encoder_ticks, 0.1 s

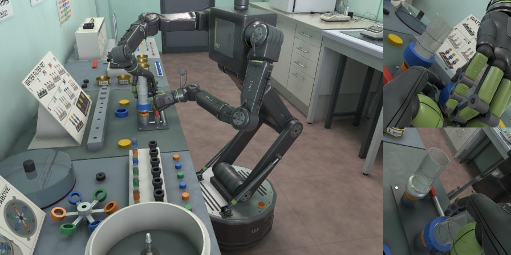R joints 91 8 -106 63 117 -109 -149, 454 -80 888, 0 1 -100, -92 -40 0, 67, tips 15 6 124, 21 88 126, 4 88 125, -12 88 122, -28 90 109. L joints 21 15 -71 107 -49 -63 157, 452 -78 859, 61 -76 -21, -78 -63 1, 28, tips 15 -19 125, 15 -79 126, 6 -45 63, -10 -43 56, -22 -42 51. Torso joints 390. Base. Camera 822 1194 1409, -38 -80 -47, -90 43 1
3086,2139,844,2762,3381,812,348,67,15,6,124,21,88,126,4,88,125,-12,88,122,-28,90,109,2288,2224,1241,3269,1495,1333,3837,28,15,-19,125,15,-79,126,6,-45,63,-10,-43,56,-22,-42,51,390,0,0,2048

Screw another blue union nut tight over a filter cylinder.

3089,2139,842,2764,3379,812,352,64,15,6,124,21,84,126,4,83,125,-12,83,122,-28,85,109,2289,2224,1241,3270,1497,1332,3835,13,17,-36,121,17,-60,123,6,-45,63,-11,-43,55,-22,-42,51,390,0,0,2048
